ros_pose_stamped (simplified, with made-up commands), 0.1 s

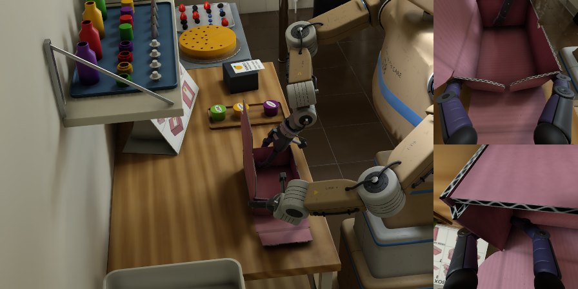R 456 -101 29, 54 -18 -82, 10 98 -15, 12, tips 0 -15 144, 0 14 144. L 434 110 40, -1 -81 -59, -100 1 0, 126, tips 0 84 139, 0 -81 141. Base. Camera 660 1454 1237, -4 -81 -59, -99 9 -6
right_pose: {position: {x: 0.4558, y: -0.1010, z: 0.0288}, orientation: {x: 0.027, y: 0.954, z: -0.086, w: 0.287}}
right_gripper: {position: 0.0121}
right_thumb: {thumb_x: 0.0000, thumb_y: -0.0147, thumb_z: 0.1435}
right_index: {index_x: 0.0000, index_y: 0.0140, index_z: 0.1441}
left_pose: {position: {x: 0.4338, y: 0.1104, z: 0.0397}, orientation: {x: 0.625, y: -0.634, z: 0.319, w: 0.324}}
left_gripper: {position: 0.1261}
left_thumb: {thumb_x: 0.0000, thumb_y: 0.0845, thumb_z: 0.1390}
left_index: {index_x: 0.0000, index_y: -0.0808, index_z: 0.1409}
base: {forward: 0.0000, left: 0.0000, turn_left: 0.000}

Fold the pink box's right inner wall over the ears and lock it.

right_pose: {position: {x: 0.4549, y: -0.1030, z: 0.0253}, orientation: {x: 0.029, y: 0.955, z: -0.087, w: 0.283}}
right_gripper: {position: 0.0004}
right_thumb: {thumb_x: 0.0000, thumb_y: 0.0048, thumb_z: 0.1350}
right_index: {index_x: 0.0000, index_y: -0.0115, index_z: 0.1321}
left_pose: {position: {x: 0.4335, y: 0.1094, z: 0.0390}, orientation: {x: 0.624, y: -0.635, z: 0.319, w: 0.324}}
left_thumb: {thumb_x: 0.0000, thumb_y: 0.0812, thumb_z: 0.1408}
left_index: {index_x: 0.0000, index_y: -0.0745, index_z: 0.1437}
